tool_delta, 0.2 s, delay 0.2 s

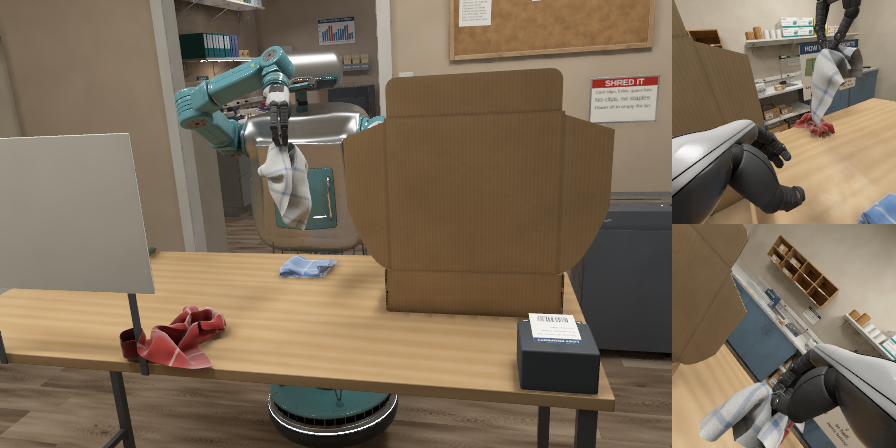R -132 154 1298, -1 98 -21, -2 -21 -98, 1, tips 16 41 123, 21 56 125, 4 57 124. L 57 315 1348, -56 83 9, 34 12 93, 39, tips 15 -20 124, 21 -74 126, 4 -74 125. Base. Camera 536, -2 27 96, 100 7 0

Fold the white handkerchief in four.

R500500500500500500499t500505498i500496499m500499499 L504488503507518492501t500501500i500501500m500500500 B500500500
